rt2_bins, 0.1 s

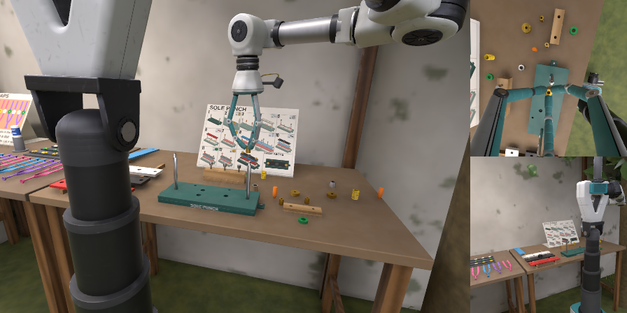R 334 -205 190, 4 -5 -100, -95 32 -6, 8, tips 0 -10 198, 9 5 199, -9 5 199. Base. Camera -311 -327 351, 93 23 -29, 25 -97 4

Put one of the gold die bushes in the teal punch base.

0 127 137 108 128 128 141 255 128 128 128 128 128 128 128 128 128 128 128 128
